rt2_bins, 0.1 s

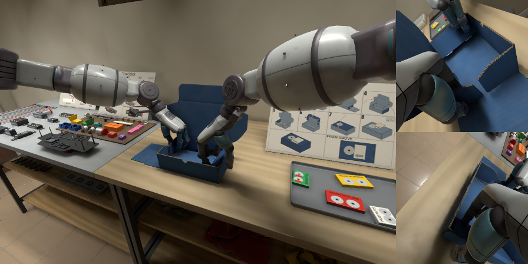R 610 -106 911, 1 -24 -97, 2 97 -24, 31, tips 21 22 153, 21 95 155, 8 54 91. L 712 113 873, 7 -2 -100, 3 100 -2, 0, tips 19 -47 152, 28 -64 153, 6 -65 153. Base. Camera 116 -264 1279, 82 38 -43, 40 -92 -4

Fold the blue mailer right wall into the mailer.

0 128 127 124 118 125 129 192 128 130 128 128 128 128 128 128 128 128 128 128 128 128 128 255 128 128 128 128 128 128 128 128 128 128 128 128
